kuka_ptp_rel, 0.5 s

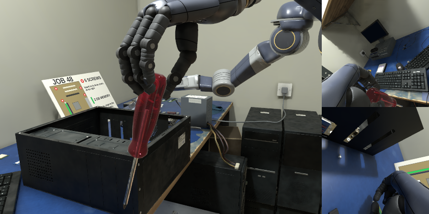R joints 31 58 -48 34 57 -47 -55, 705 -342 31, 16 -23 -96, 82 57 0, 0, tips 17 37 106, 19 54 108, 6 44 67, -10 41 60, -22 41 54. L joints 89 75 -51 122 55 -95 39, 412 430 361, 24 15 -96, -86 -43 -28, 22, tips 16 -30 124, 21 -65 124, 3 -67 125, -12 -58 120, -28 -65 109. Torso joints 663. Base. Camera 341 743 411, 19 -95 -24, -98 -19 -2

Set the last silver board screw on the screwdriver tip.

R: PTP_REL {A1 0.57, A2 0.51, A3 0.11, A4 1.40, A5 -0.33, A6 -1.79, A7 1.07}
L: GRIP(6.7)
